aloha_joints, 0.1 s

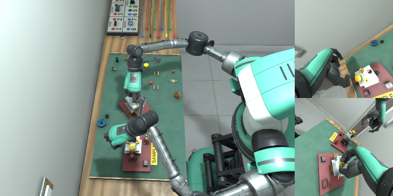R joints 94 48 -70 79 114 -83 -55, 554 -183 145, 0 0 -100, 5 100 0, 19, tips 15 29 124, 24 64 126, 6 63 125, -10 41 60, -21 40 54. L joints 95 28 -62 89 55 -94 51, 606 80 213, 0 0 -100, -100 0 0, 38, tips 15 -10 114, 15 -83 115, 6 -43 74, -10 -41 66, -22 -39 60. Torso joints 217. Base. Camera 488 522 1157, 2 -57 -82, -100 -2 0
[1.660, 0.491, -1.090, 1.561, 0.952, -1.642, 0.896, 0.39, 0.015, -0.010, 0.114, 0.015, -0.083, 0.115, 0.006, -0.043, 0.074, -0.010, -0.041, 0.066, -0.022, -0.039, 0.060, 1.634, 0.835, -1.230, 1.379, 1.984, -1.456, -0.966, 0.20, 0.015, 0.029, 0.124, 0.024, 0.064, 0.126, 0.006, 0.063, 0.125, -0.010, 0.041, 0.060, -0.021, 0.040, 0.054, 0.217, 0.000, 0.000, 0.000]

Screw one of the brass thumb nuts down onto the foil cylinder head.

[1.660, 0.492, -1.089, 1.561, 0.953, -1.642, 0.896, 0.39, 0.015, -0.010, 0.114, 0.015, -0.082, 0.115, 0.006, -0.044, 0.074, -0.010, -0.041, 0.066, -0.021, -0.039, 0.060, 1.669, 0.635, -1.237, 1.084, 2.041, -1.777, -1.452, 0.20, 0.015, 0.030, 0.124, 0.023, 0.064, 0.126, 0.006, 0.063, 0.125, -0.010, 0.041, 0.061, -0.021, 0.039, 0.057, 0.217, 0.000, 0.000, 0.000]
